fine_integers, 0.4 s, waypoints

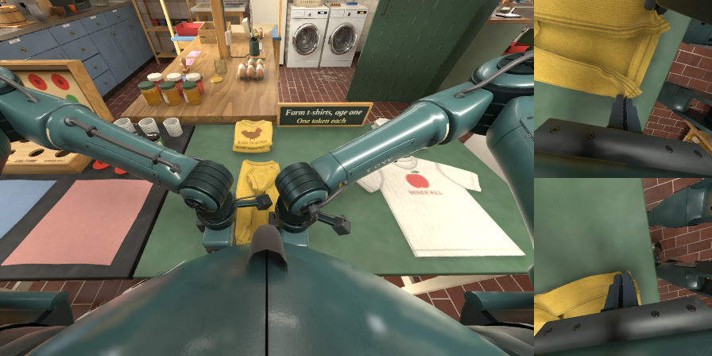R 262 -48 39, 0 1 -100, -100 3 0, 4. L 267 87 38, 0 0 -100, -100 -2 0, 3. Base. Head 0 50. Camera 106 0 457, 64 0 -77, 0 -100 0
26178,-4769,3874,-21862,22516,101,356,26728,8692,3809,22414,-21998,15,258,0,0,0,-9,8721

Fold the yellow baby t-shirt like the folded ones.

28417,-4705,8609,-20980,23338,108,535,28945,8762,8582,22347,-21896,182,489,1,0,0,-3,8715
